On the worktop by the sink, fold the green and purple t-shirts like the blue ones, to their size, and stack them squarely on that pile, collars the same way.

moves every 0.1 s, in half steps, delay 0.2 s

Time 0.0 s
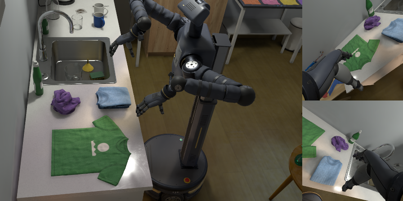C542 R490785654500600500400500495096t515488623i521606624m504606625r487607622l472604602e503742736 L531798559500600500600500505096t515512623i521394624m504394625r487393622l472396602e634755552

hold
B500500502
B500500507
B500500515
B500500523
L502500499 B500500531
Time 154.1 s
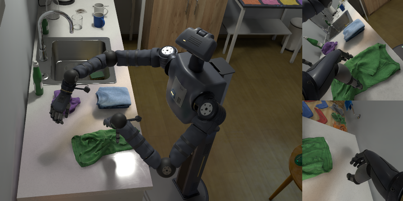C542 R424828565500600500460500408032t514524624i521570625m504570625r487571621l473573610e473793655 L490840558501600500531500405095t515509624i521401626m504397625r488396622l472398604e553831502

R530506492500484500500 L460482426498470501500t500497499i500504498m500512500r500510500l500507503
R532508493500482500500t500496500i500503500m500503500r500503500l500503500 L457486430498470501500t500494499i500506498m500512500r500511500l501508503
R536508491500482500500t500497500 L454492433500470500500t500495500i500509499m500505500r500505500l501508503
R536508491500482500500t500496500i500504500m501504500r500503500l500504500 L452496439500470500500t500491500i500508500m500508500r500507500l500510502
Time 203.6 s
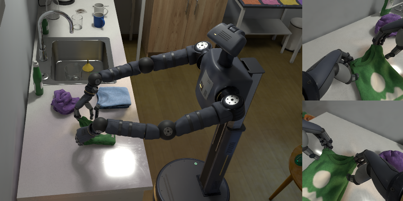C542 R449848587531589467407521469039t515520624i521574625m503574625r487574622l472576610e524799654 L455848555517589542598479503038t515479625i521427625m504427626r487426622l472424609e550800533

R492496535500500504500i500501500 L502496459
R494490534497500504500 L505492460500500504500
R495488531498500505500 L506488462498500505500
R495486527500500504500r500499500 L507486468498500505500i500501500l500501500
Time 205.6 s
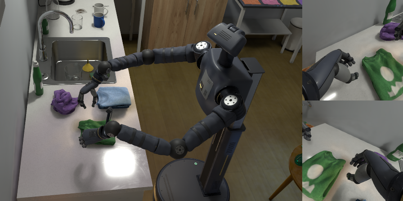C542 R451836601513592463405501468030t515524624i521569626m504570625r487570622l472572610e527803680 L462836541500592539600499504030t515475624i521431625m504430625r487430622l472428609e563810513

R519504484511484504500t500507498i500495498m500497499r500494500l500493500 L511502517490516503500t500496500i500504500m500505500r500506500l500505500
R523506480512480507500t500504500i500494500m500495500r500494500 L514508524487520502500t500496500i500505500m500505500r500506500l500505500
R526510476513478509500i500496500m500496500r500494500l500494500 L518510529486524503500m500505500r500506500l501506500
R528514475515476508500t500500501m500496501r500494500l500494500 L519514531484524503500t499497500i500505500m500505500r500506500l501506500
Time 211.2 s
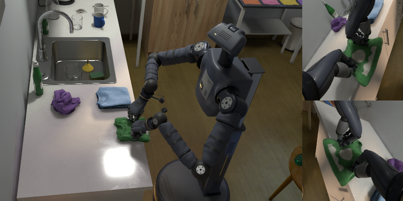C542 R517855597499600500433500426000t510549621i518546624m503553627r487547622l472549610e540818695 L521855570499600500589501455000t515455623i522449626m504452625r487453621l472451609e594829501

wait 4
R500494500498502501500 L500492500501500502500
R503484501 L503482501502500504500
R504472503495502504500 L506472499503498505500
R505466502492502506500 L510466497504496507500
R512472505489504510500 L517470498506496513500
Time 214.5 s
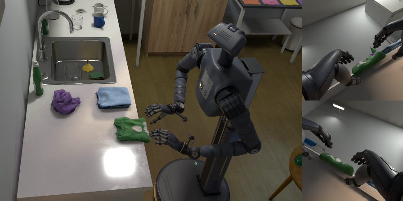C542 R537856605424537447469407479063t515508624i521586626m504586625r487586622l473588609e589840713 L544856570410538522536593491065t515493625i521413626m504413626r488412622l473411609e671844559

R455506475500500500500t500501500i500499500r500497500 L450506507t500498500i500502500m500502500r500503500l500501500e455526475
R455502475t500507500i500496500m500498500l500499501 L450504507t500494500i500501500l500502501
R464500480t500502500m500497500l500497501 L461500506t500497500m500503500l500504501
R477498485t500503500i500496500m500495500r500497500 L474498506t500498500i500503500m500503500r500503500
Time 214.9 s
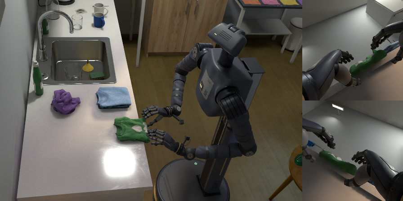C542 R531858602422534447472406481073t515503625i521590625m504591625r487590622l473591608e586842708 L537858571409534522534594492071t515496625i521410626m504410625r488410622l472408608e665848556

R484498490t500506500i500496500m500498500 L483498506r500502500
Rt500501500i500499500m500498500 L490500503
Rt500506500i500496501m500498500 Lt500494500m500502500
Rt500498500i500501500m500499500l499503499 Lt499500500i500501500m501500500
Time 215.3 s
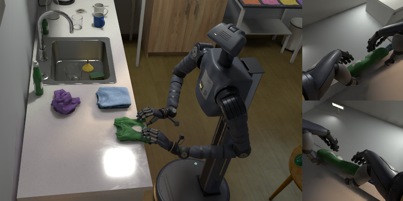C542 R526858598422534447471406481064t515507625i521586625m504587625r487587622l473587610e583844705 L531858572409534522534594492064t516492625i521412626m504413626r488413622l472412609e659851556

Lt500494500i500503500m500502500
Rt500503500i500496500m500496500r500496500l499500499 Lt500497500m500504500r500504500l500505500
R500496500t500511500i500488500m500488500r500488500l499492499 L502496499t500489500i500510500m500512500r500512500l500512500
R500494500i500488500m500488500r500488500 L502494499498502501500t500490500i500511500m500512500r500512500l500512500
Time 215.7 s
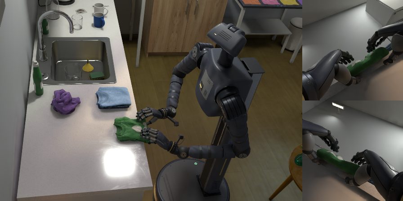C542 R525858598422534447471406481061t515510625i521585625m504586626r487586622l473587610e583844705 L530858572409535522534594492060t515490625i521415626m504415626r488414622l472412609e658851556

R501494502501498502500t500510500i500488500m500487500r500488500l500495498 Lt500490500i500512500m500513500r500512500l500511500
Rt500505500i500495500m500494500r500494500l500492499 Lt500497500m500506500r500505500l500505500
Ri500496500m500495500r500495500l500495500 L500498500t500497500i500506500m500504500r500505500l500504500
Rt500504500l500494500 Lt500497499i500504499m500502499r500507500l500505500
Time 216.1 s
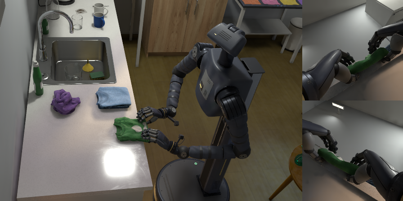C542 R525858598422534447472406481040t515519625i521573625m504574626r487574622l472578609e582843705 L530857572409534523533594491038t515479625i521425626m504427626r488425622l472424609e659851555

Rt501508498i500494499m500497499r500493500l500491500 Lt500488497i500508498m500505499r500508500l500507500
Rt501517495i500490497m500495498r500493500l500491500 Lt501480494i500511497m500507498r500507500l500506500
Rt501517495i500489497m500494498r500494500l500493500
Rt500507498i500495499m500497499 Lt501493498i500504499r500503500l500503500
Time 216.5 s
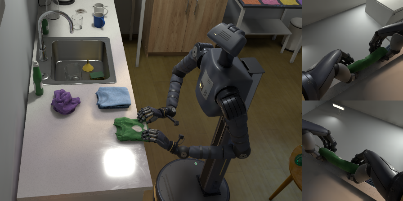C542 R525857598423534447472406480028t515525625i521568625m504568626r487568622l472572609e582843706 L530857572409534523533594491027t515475624i521433625m504433625r488434622l472431609e659851555

Rt500499501i500500501r500497500l500498500 Lt500501501i500501500m500501500r500503500l500503500
Rt500496502m500500501l500498500 Lt500504502i500500501
Rt500499501i500499500m500499501r500498500l500498500 Lt500501501i500502500m500501500r500502500l501502500
Rt501509498i499494499m500496500r500498500l500497500 Lt500492498i499506499m500504500r500502500l501502500
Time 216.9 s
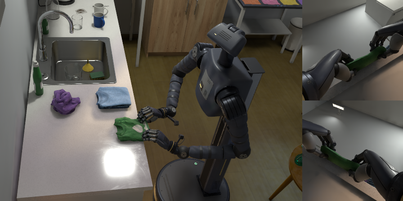C542 R525857598423534447472406480009t516537621i521559624m504563624r487561622l472563609e582843706 L530857572409534523533594491007t516461621i521440624m504438624r488439622l472437609e659851555

Rt501515494i499491497m500494498r500498500 Lt501487495i499508497m500505499l500502500
Rt501515494i500491497m500494498r500497499l500497500 Lt501486495i499508497m500505499r500502500l500502500
Rt501514495i500491497m500495499 Lt501487495i500509497m500505498r500502500l500502500
Rr500498500 Lt501487495
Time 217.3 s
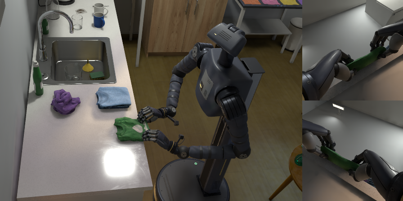C542 R525857598423534447472406480005t516539622i521558624m504560624r487557622l472559609e582843706 L530857572409534523533594491004t516461622i520442624m504441624r488443622l472441609e659851555

Ri499490497m500495499r500498500l501499500 Lt501486495r500502500l500502500
Rt502515494i499489497m500494498r500497500l501498500 Li499510497m501505499
hold
Rt502516494i500489496m501494498r500498500l500498500 Lt501486495i499511497r500501500l500501500
Ri500488496r500498500 Lt501485494m500506498r500502500l500502500
Rt501517493l500499500 Li500512496
Rt501518493m500494498l500499500 Lt502484494m500506498
R499498498 L500496500m500506498r500501499l500501500
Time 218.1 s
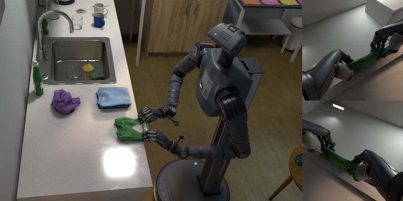C542 R525857598423534447472406480005t516538623i521557625m505558625r487553622l473555609e582843706 L530857572409534523533594491003t516461622i520442625m504443625r488446622l472445609e659851555

R499490498498502501500r500498500l500499500 L500490500501498502500t501483494
R496480497t501519493i499488496m500493498l500499500 L497482499t501483493m500507497r500501500l500501500
R495470498498500501500 L495472498502500504500t501482493i499513496r500501500
R493462499497500504500i499487495l500499500 L490462498502500504500l500501500
R488456499t501520492i499486495m501493497r500498499l500498500 L488456497502498504500r500501500
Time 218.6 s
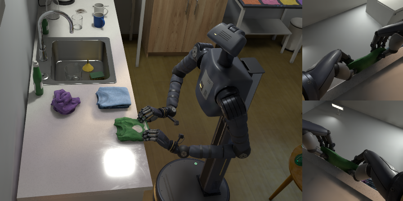C542 R525855598422533447473406481004t516538623i521557625m504557625r487552622l472554609e582844705 L530855572408534522533594492003t516461623i521442625m504443625r487447621l472446609e659851555

R483452497497500504500 L486452498500500504500i500514495r500502500l500501500
R481450498497500504500 L483450497500500504500
R479452497497500504500m500492497 L479452497502500504500m501507498
R477454498497500504500t501521492 L476452496502500504500
